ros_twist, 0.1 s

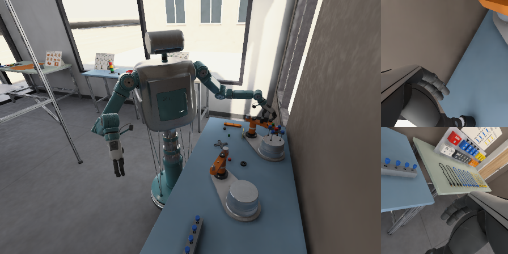R 450 -395 253, 0 0 -100, 98 -20 0, 59, tips 15 10 124, 21 84 125, 4 84 126. L 263 746 109, -13 19 -97, -84 -55 1, 46, tips 15 -16 125, 21 -77 125, 4 -78 125. Base. Camera 1155 -378 852, -77 37 -53, 45 89 -3

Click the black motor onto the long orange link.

right_twist: {linear: {x: 0.000, y: 0.000, z: 0.000}, angular: {x: 0.00, y: 0.00, z: 0.00}}
right_gripper: {position: 0.059}
right_thumb: {thumb_x: 0.000, thumb_y: 0.000, thumb_z: 0.000}
right_index: {index_x: 0.000, index_y: 0.000, index_z: 0.000}
right_middle: {middle_x: 0.000, middle_y: 0.000, middle_z: 0.000}
left_twist: {linear: {x: -0.052, y: 0.073, z: -0.126}, angular: {x: 0.03, y: 0.04, z: 0.06}}
left_gripper: {position: 0.046}
left_thumb: {thumb_x: 0.000, thumb_y: 0.000, thumb_z: 0.000}
left_index: {index_x: 0.000, index_y: 0.000, index_z: 0.000}
left_middle: {middle_x: 0.000, middle_y: 0.000, middle_z: 0.000}
cmd_vel: {linear: {x: 0.000, y: 0.000}, angular: {z: 0.00}}
